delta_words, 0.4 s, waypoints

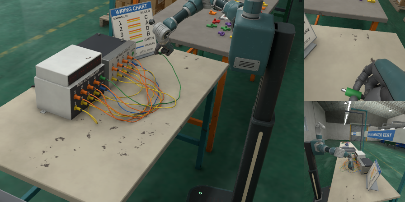R 109 976 2061, -34 91 21, 75 13 64, 2, tips 18 34 106, 18 57 108, 6 45 63, -10 42 56, -22 42 51. Base. Camera 1948, 4 53 85, 100 -7 0

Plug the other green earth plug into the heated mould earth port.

R left 82 down 4 near 12 tipnear 2 ccw 21 tipleft 3 close 2t501510495i502490494m500500500r500501499l500500500 B500500500
